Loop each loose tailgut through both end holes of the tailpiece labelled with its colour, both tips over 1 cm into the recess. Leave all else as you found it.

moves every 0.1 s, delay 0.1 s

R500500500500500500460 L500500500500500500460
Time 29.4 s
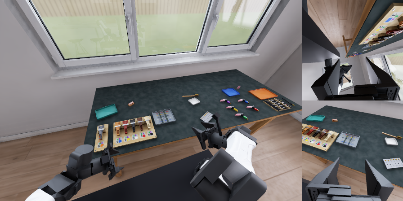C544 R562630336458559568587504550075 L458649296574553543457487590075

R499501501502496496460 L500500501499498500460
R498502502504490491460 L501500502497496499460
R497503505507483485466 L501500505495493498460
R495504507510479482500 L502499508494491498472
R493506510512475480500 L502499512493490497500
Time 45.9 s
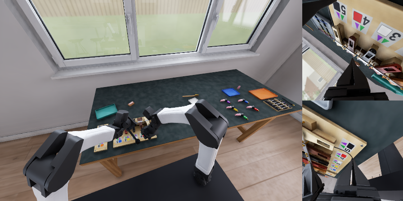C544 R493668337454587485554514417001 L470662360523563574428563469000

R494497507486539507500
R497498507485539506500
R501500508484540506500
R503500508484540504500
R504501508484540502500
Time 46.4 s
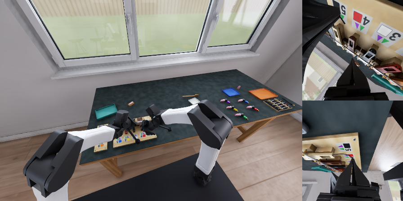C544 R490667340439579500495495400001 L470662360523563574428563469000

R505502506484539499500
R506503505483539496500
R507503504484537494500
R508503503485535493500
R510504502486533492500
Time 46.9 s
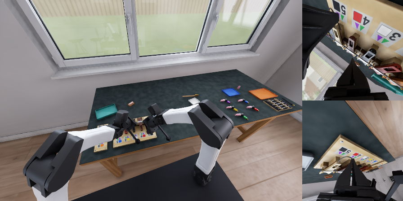C544 R491668343444582515440473425001 L470662360523563574428563469000

R511505502488531492500
R512505501489528492500
R513505501490524492500
R512505500493518493500
hold
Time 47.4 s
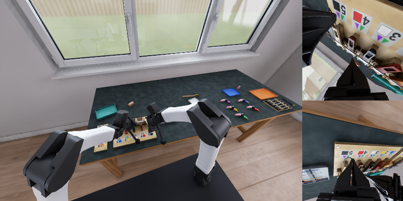C544 R494668345459589522412469463001 L470662360523563574428563469000

R508503498498505496500
R507503498
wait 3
R505503498
R504502499
R505502502500500497500
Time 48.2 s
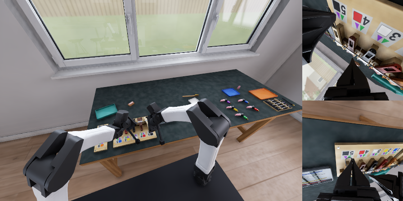C544 R494668345461589523410469469001 L470662360523563574428563469000

R507502504
R507503503
hold
hold
R505502501
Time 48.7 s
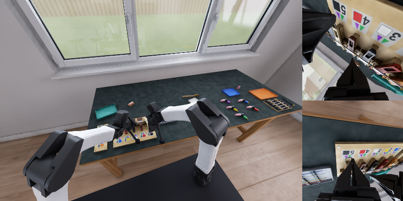C544 R494669346462590522410469469001 L470662360523563574428563469000

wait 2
R505503505501501498500
R506503508
R506503509502501498500
R504502509
R502500511504501498500
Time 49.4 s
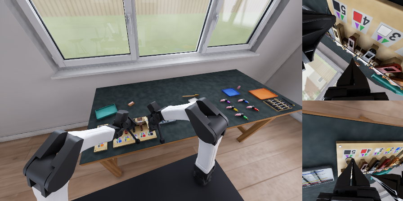C544 R495669347462590522410469469001 L470662360523563574428563469000

R501499514505501499500
R502498514
hold
hold
hold
R501500513
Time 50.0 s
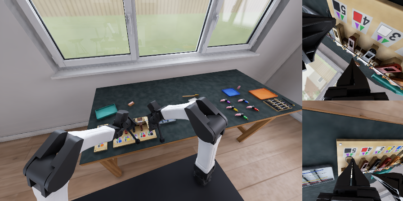C544 R495669349461589523410469469001 L470662360523563574428563469000

R500501515
R499500519506501498500
R499498520
R500498519507501499500
hold
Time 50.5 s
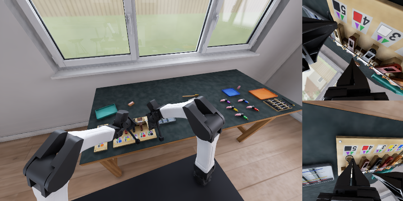C544 R494669351462590522410470470001 L470662360523563574428563469000

hold
R494497513508500501500
R489495510508499502511
R490496509
R496498507506500500500
R500499503502500500500
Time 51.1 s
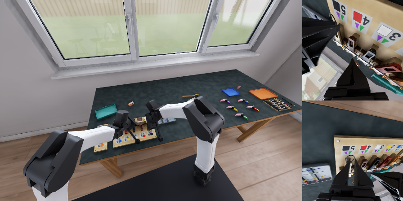C544 R492668350461589523410469468012 L470662360523563574428563469000

R501499498500500500500
R501499494500500499500
R501499493
R500500494
R499501496
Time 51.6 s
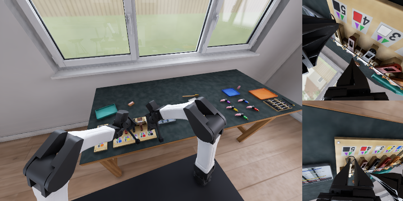C544 R493668348462590523410470468012 L470662360523563574428563469000

R500502498
hold
hold
hold
R499499500500500500497
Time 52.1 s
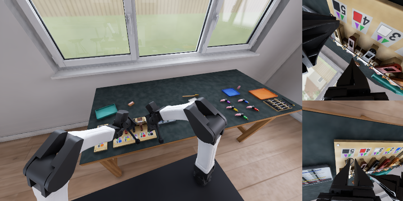C544 R493669347462590523410470467012 L470662360523563574428563469000

hold
R500499501500501500497
hold
R499500501
R506501503500500499500
R512503506500501498500
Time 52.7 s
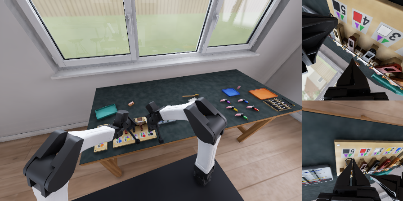C544 R493669347463590523410471468002 L470662360523563574428563469000

R509501512502501499500
R503500517504501500500
R501499520506501500500
R501499522507502499500
R501499522508502499500
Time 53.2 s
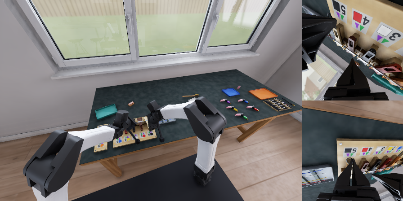C544 R495669349462590522410469469002 L470662360523563574428563469000

R501499522
R501499520509501499500
hold
R502499520
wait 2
R496497515509501500500 L497500499
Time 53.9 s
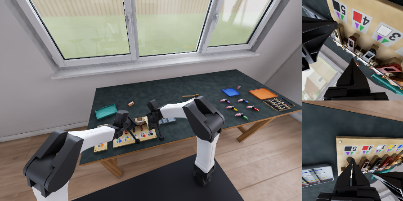C544 R494669351461589522410468469002 L470662360523563574428563469000

R490495511508500501510 L494499499
R491496509 L489499497
R494496507505500501500 L485498496501500500500
R499498503503500499500 L482499495
R502497499501499499500 L481500495
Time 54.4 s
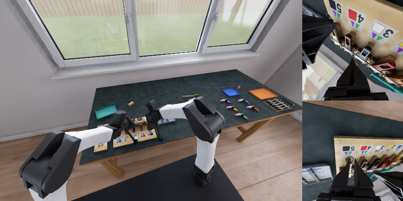C544 R493669350461589523410469468012 L467662359523563574428562469000

R507489503501497499500 L481500495
R511481509504493499500 L482499495500501500500
R516479520509485498500 L485498496
R521484530513477497500 L489499497
R525491539517470497500
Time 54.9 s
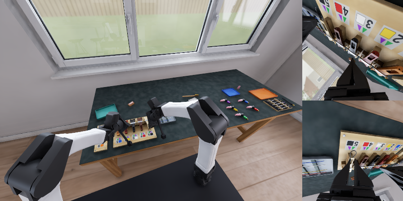C544 R496663353461589524413473459012 L458662357523563574428562469000

R526497545520465497500
R528502549522461496500
R529506551524459496500
R528509551524459496500
R527511548523459496500
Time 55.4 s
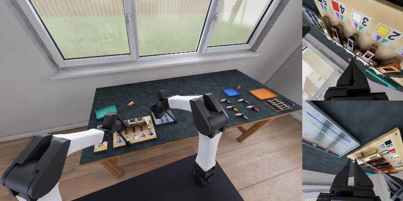C544 R509662373452583527450499414012 L457662357523563574428562469000

R524513544522462496500
R522514538521464497500
R516515528518469497500
R511514519514475498500
R506509510508485499500
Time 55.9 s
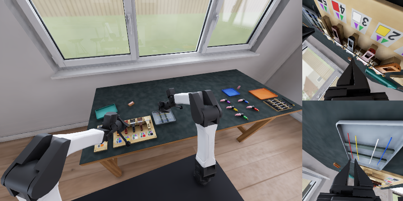C544 R520668392442578523507533406012 L457662357523563574428562469000

R502504504504493500500
hold
R500501500
R499502500
R496505499500499499500
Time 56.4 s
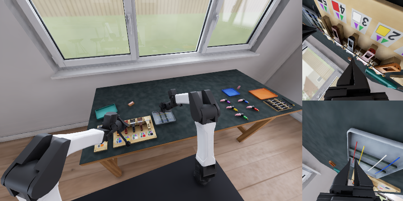C544 R521670395440577521520540410012 L457662357523563574428562469000

R494508500
R493509500500499499500
R495509501
R497506501
R498503502501500500500
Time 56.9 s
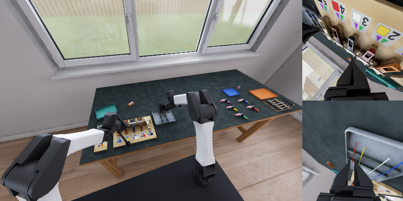C544 R519674395440578520521539411012 L457662357523563574428562469000

hold
hold
hold
R500501500500500499497
hold
R500501500500500500497
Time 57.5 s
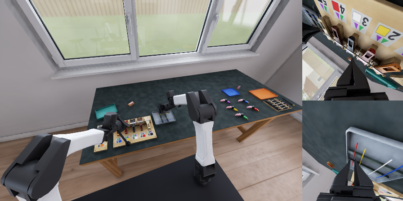C544 R519674395440578520522540411008 L457662357523563574428562469000

hold
R499499499
R497492495499502500500
R495483489497505501500
R491479481494511503500
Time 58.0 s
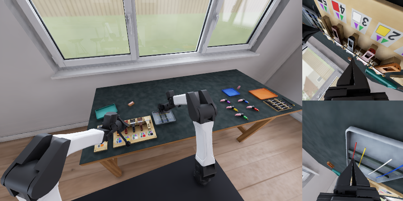C544 R518673395440578521521540411001 L457662357523563574428562469000

R487480474491517506500
R482484464487524508500
R478486458485529509500
R475489452483533510500
R474491449481535511500
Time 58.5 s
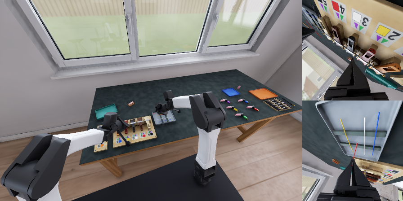C544 R511665381440575526490526404001 L457662357523563574428562469000

R472494446480536511500
R471496444480537512500
R471499445480538512500
R471501446480537512500
R473503451482535511500
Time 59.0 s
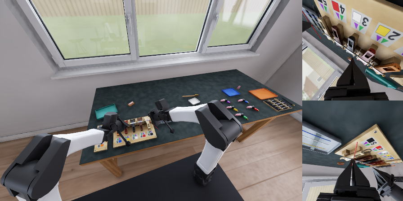C544 R498662357444574537436490424001 L457662357523563574428562469000

R476505456483533510500
R478507464485529508500
R481509473487524507500
R485510483491517505500
R490510491495510503500
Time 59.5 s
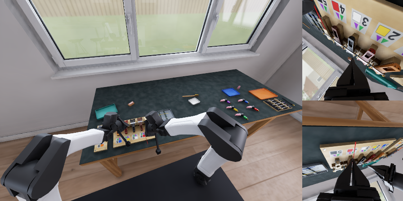C544 R486665338453577543412463469001 L457662357523563574428562469000

R494507496
hold
hold
hold
R499503501
R499504502
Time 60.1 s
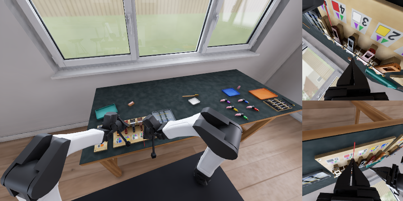C544 R484667335454578543411460478001 L457662357523563574428562469000

R500503503
R500502503
R500501503
R500500502
hold
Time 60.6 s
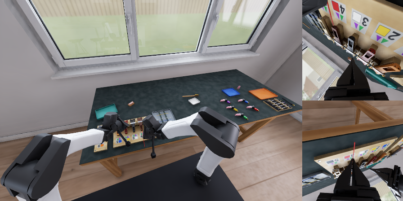C544 R484669336455578543411460478001 L457662357523563574428562469000

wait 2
R500499501
R500500503
R500500505
R499500506
R499500506
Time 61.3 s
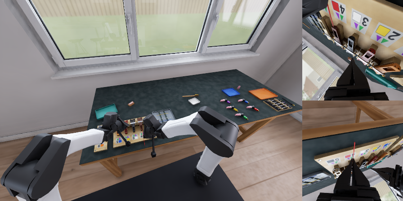C544 R484669338454578544411460478001 L457662357523563574428562469000

R499500505
hold
hold
R500500501
hold
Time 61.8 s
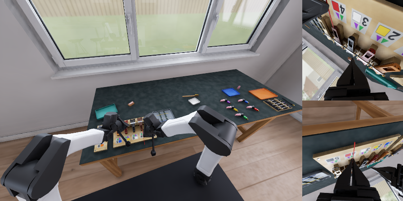C544 R484669339454578544411460478001 L457662357523563574428562469000

hold
hold
R498500504
R497500508
R497500511
R498501511
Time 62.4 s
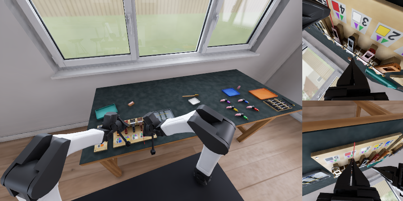C544 R483669341454577544411460478001 L457662357523563574428562469000

R499501507
hold
hold
R501501500499500500500
hold
hold
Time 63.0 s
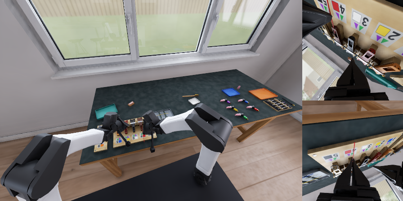C544 R483669344454577544411460478001 L457662357523563574428562469000

hold
R500500499500500500524
hold
hold
hold
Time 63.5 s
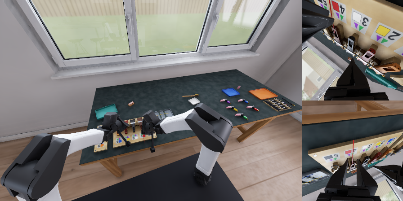C544 R483669344454577544411460478025 L457662357523563574428562469000

hold
R500498499
R501496498500498500500
R502496497503491498500
R501495496506481497500
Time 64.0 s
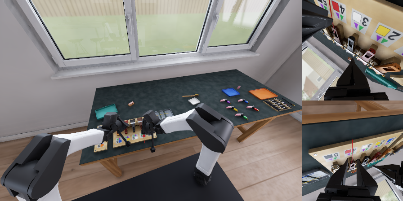C544 R483668343453577543412460477025 L457662357523563574428562469000

R501496496509472496500
R501497494511465495500
R502498493513460493500
R502498493514455493500
R501498492516451492500
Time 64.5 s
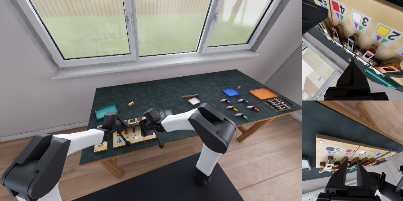C544 R484667341442576529433474431025 L457662357523563574428562469000

R500499491516449492500
R501499491517448492500
R502499491517447492500
R502500491517446492500
R502501492516447492500
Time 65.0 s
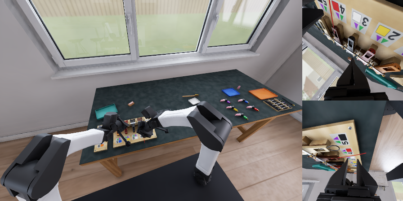C544 R484666337441581499507503400025 L457662357523563574428562469000

R502501493515450493500
R502502493515452493500
R501503494514456493500
R501504495513460494500
R501504497511466495500
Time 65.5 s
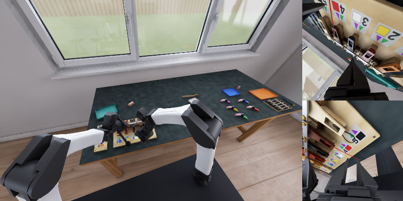C544 R485667334461590480575519437025 L457662357523563574428562469000

R502504497509471495500
R501502499506482497500
hold
hold
hold
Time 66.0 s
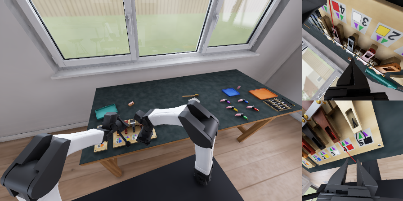C544 R485668333472594479592520466025 L457662357523563574428562469000

R498506499501497499500
R495510499501496499500
R495511499501497499500
R498508499
hold
R500502500
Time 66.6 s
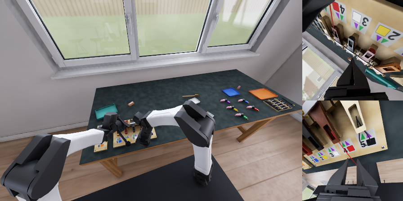C544 R484671333474594479593519469025 L457662357523563574428562469000

hold
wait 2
R500501500500500500497
R500501500500500500496
hold
R500501500500500500497
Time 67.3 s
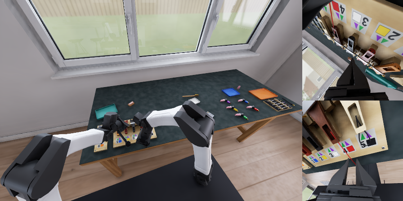C544 R484672333474594479593519469021 L457662357523563574428562469000

hold
R500501500500500500497
hold
R499501500500499500497
hold
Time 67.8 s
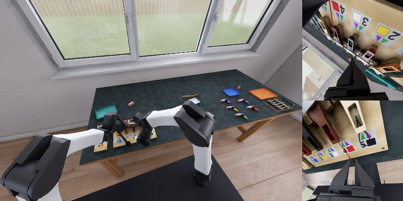C544 R484672333474594479593519469015 L457662357523563574428562469000

R500500500500500500497
hold
R500500500500500500497
hold
hold
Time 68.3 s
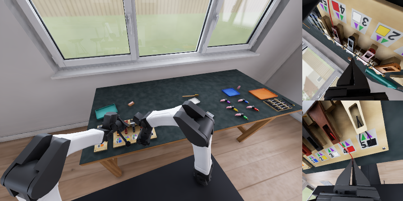C544 R484672333474594479593519470002 L457662357523563574428562469000

R500499499498504501500
R497496500496512503500
R495494500493519504500
R494493500491525505500
R493494501490528506500
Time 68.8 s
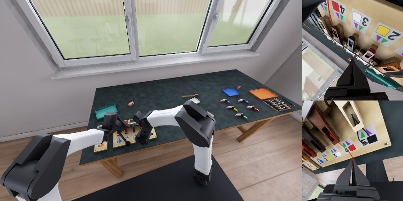C544 R482670333466592479586521454002 L457662357523563574428562469000

R491494502489532506500
R491495503488534506500
R490495504486536506500
R492497505485538506500
R494498507484540505500
